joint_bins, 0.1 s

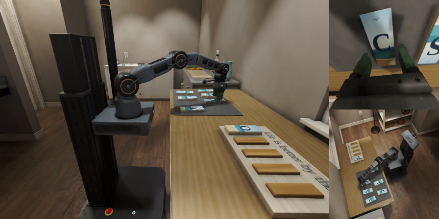R joints -26 63 45 0 74 22, 617 276 855, -3 -1 -100, -8 100 0, 68. Torso joints 435. Base. Camera 298 -788 1183, -5 92 -38, 100 5 -1

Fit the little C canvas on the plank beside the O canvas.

128 128 131 128 125 128 186 128 128 128 128
